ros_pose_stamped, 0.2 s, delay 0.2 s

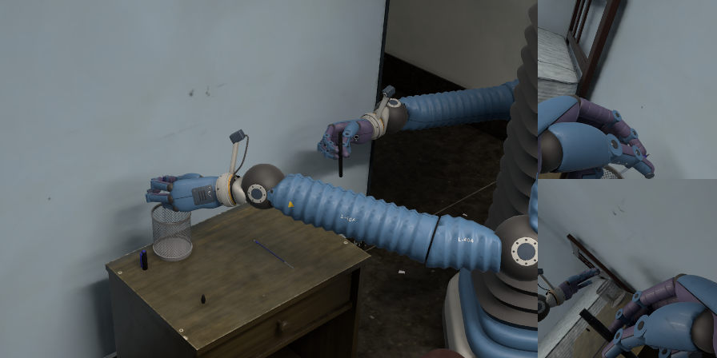R 589 -9 584, 9 100 -2, 99 -9 -6, 7, tips 15 31 144, 24 53 143, 6 53 142, -10 36 58. L 941 237 631, 59 -71 -38, -77 -64 0, 8, tips 20 -35 144, 24 -54 140, 6 -62 142, -9 -32 70. Camera 628 1658 1560, 6 -84 -54, -100 -9 2
right_pose: {position: {x: 0.5889, y: -0.0090, z: 0.5841}, orientation: {x: -0.540, y: -0.465, z: -0.501, w: 0.491}}
right_gripper: {position: 0.0071}
right_thumb: {thumb_x: 0.0152, thumb_y: 0.0312, thumb_z: 0.1441}
right_index: {index_x: 0.0240, index_y: 0.0532, index_z: 0.1426}
right_middle: {middle_x: 0.0062, middle_y: 0.0533, middle_z: 0.1420}
right_ring: {ring_x: -0.0096, ring_y: 0.0358, ring_z: 0.0579}
left_pose: {position: {x: 0.9413, y: 0.2371, z: 0.6310}, orientation: {x: 0.752, y: -0.351, z: 0.506, w: 0.237}}
left_gripper: {position: 0.0077}
left_thumb: {thumb_x: 0.0199, thumb_y: -0.0350, thumb_z: 0.1445}
left_index: {index_x: 0.0236, index_y: -0.0538, index_z: 0.1403}
left_middle: {middle_x: 0.0058, middle_y: -0.0616, middle_z: 0.1421}
left_ring: {ring_x: -0.0085, ring_y: -0.0319, ring_z: 0.0702}

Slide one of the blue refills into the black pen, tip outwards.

right_pose: {position: {x: 0.5890, y: -0.0092, z: 0.5841}, orientation: {x: -0.540, y: -0.465, z: -0.501, w: 0.491}}
right_gripper: {position: 0.0000}
right_thumb: {thumb_x: 0.0164, thumb_y: 0.0385, thumb_z: 0.1438}
right_index: {index_x: 0.0229, index_y: 0.0482, index_z: 0.1407}
right_middle: {middle_x: 0.0064, middle_y: 0.0501, middle_z: 0.1406}
right_ring: {ring_x: -0.0096, ring_y: 0.0359, ring_z: 0.0579}
left_gripper: {position: 0.0155}
left_thumb: {thumb_x: 0.0189, thumb_y: -0.0290, thumb_z: 0.1451}
left_index: {index_x: 0.0236, index_y: -0.0569, index_z: 0.1404}
left_middle: {middle_x: 0.0058, middle_y: -0.0647, middle_z: 0.1421}
left_ring: {ring_x: -0.0086, ring_y: -0.0319, ring_z: 0.0697}
